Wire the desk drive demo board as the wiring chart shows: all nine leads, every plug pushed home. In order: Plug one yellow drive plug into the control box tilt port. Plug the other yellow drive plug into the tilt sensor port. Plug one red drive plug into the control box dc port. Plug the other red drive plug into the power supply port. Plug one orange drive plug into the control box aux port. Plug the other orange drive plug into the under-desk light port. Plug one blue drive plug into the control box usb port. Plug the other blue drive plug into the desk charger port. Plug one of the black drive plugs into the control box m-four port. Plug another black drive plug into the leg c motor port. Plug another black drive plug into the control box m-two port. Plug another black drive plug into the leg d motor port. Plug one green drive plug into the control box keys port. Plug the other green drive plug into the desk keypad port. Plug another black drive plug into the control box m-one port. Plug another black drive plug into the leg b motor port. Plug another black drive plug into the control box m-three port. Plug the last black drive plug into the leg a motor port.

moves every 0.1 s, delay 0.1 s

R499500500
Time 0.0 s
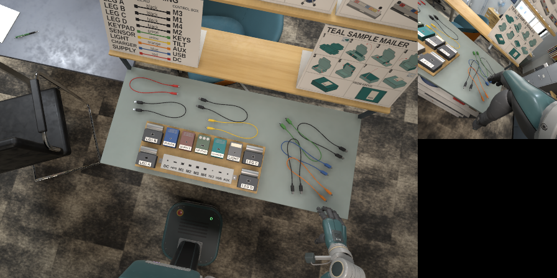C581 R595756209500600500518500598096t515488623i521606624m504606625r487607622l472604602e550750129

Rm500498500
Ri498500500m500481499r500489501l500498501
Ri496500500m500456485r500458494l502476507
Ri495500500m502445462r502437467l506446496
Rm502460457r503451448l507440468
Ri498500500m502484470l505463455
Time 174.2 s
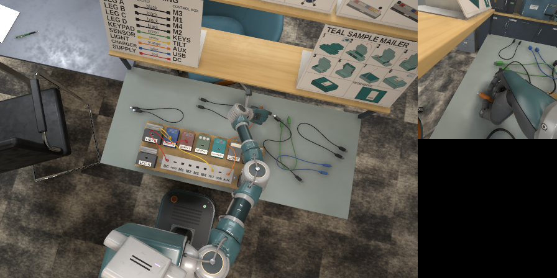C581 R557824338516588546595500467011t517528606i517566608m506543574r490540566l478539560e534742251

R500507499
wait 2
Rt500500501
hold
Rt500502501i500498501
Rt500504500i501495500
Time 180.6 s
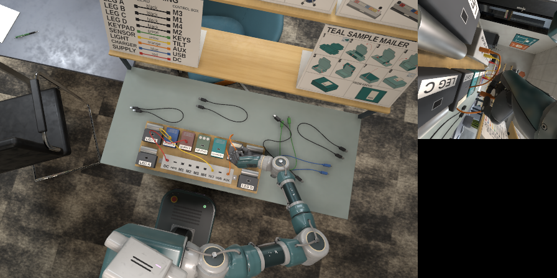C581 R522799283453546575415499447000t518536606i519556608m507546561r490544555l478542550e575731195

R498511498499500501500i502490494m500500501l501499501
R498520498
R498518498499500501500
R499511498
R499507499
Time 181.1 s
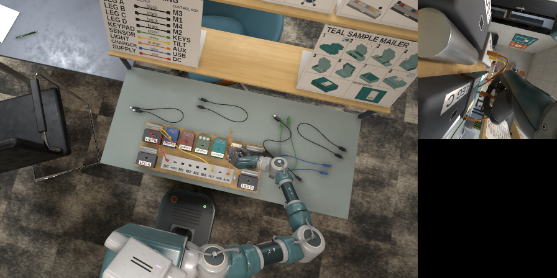C581 R522805283452546575415497447001t518535606i519556608m507546562r490544555l478542550e573734196

R498506499
hold
R499502499t502513494i503488493r500499501
Rt502515492i503485491
Rt503517490i504483489
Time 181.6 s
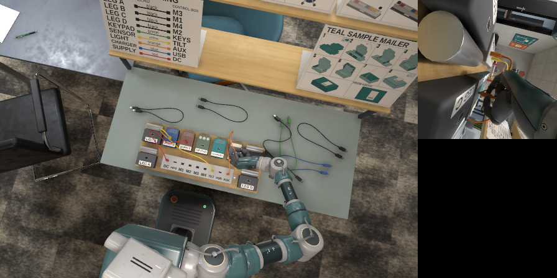C581 R522807283452546575415497447001t517535606i518556608m507546562r490543556l478542551e573736197

Rt503521488i504481487
R500501498503500501500t504523486i505479485
R501502498505500503500t504524484i505478483m500499500
hold
R500503499
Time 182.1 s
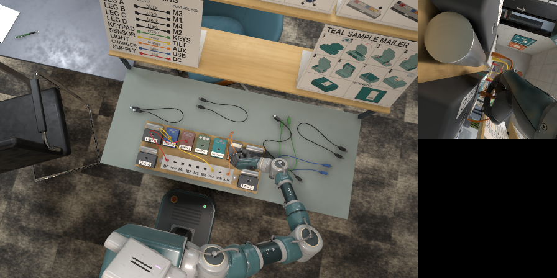C581 R522807283451542576415497447000t517536606i518557608m507545562r490543556l478542551e572737196

R500504500
R500505500
R500505500
R501506500
R501506500
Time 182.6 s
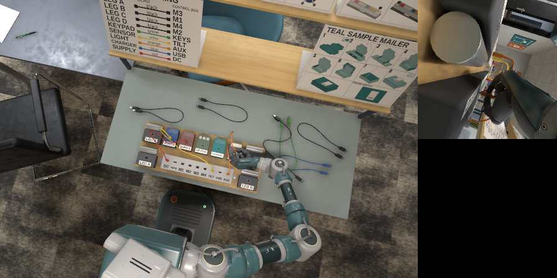C581 R522808283450541576415497447000t517536605i518557608m507545562r490543556l478542551e572738197

R502507500
R502508500
R502509500t505522486
R502508500
R502508500
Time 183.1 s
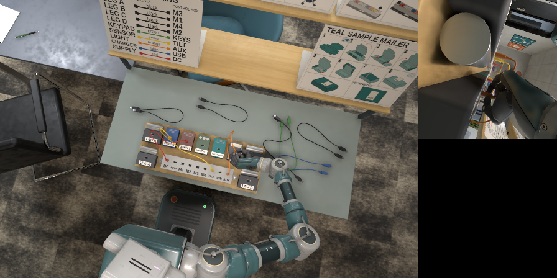C581 R522809283450541576415496447000t516537605i518557608m507545562r490543556l478542551e571739198

R502509500
hold
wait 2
R501503499500500500500t503512494i503487493
R499499498t501500500i500499500
R498497498t500499500i500501500
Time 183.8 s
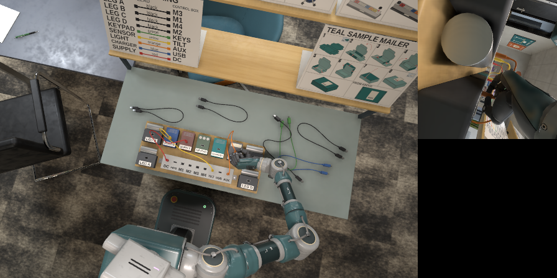C581 R522809283450541576415496447000t515537605i518557608m507545562r490543556l478542551e571739198

R499497498t500499500i500501500
R501497495t500498499i500501499
R503496491t500497499i500502499
R507495485498500499500t500493500i499508499m500499504r500499502l500499503
R511493480495500497500t501495501i499507500m500499506r500498506
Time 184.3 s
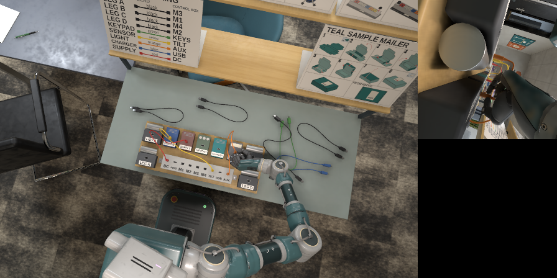C581 R523808281450541576415496447004t516533605i518560608m507545562r490543556l478542551e572737195

R515490475491500494500i499504500m500500506r500499505l501498506
R517487471488500492500m500500506l500499504
R518484469485500490500t501500501m500500506r500500502l500500503
R517481470484500490500r500500502l500500502
R514476475484499490500r500500502
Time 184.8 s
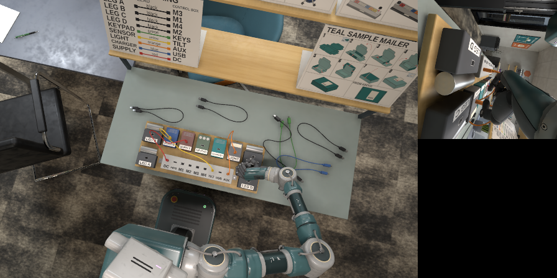C581 R532804268456559568415497448011t517528606i517566608m507544572r490541562l478540557e577725186

R511473481485499491500r500500502
R506481490490500494500r500500502l501500501
R501493496l501500501
R499499499499500499500r500499501
Rr500499501
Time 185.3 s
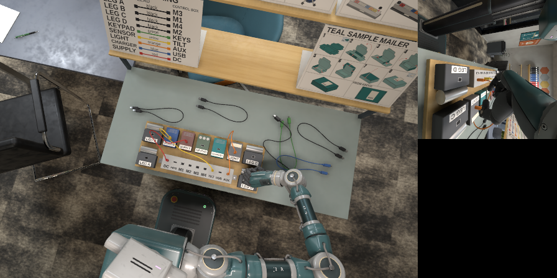C581 R537795259465576554414497449011t517528607i517566608m507544574r490541565l479539559e578715180

hold
hold
Rt501497504i499504506
Rt501487513i498516515
Rt501475517i498530516
Rt498468512i499532508
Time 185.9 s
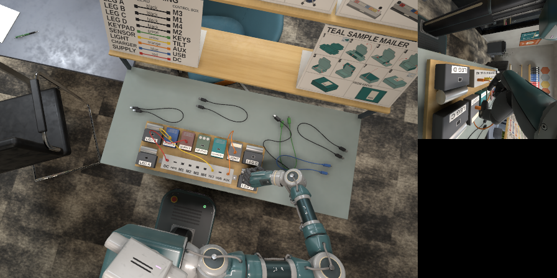C581 R537795259465577554414497448019t518524612i516573616m507544574r490540566l479539559e578715180

Rt499473503
Rt498485498i501508498
Rt498494498
hold
hold
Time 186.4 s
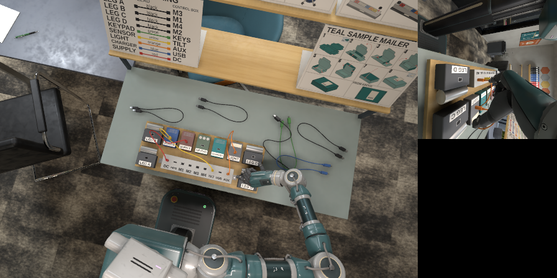C581 R537795259465577554414497448069t516489623i515602625m507544574r490540566l479539559e578715180

Rt500499500
hold
R498492499t500512501i499495500
R499477499t500517501i499490500
R499468500t500515501i500491500
R498467499t500513500
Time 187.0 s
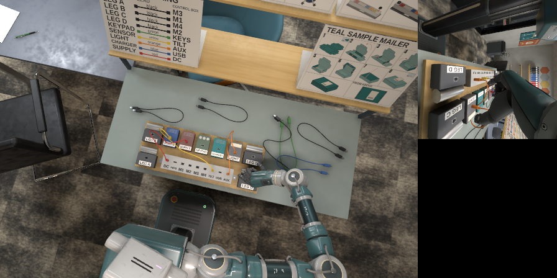C581 R537791259465577554414497449056t515498624i515595627m507544574r490540566l479539559e578713179

R498476499t500513500i500493499
R499488499t500512500i500490499
R499497500t500511500i500489500
Rt500509500i500488500
Rt500508500i500488500
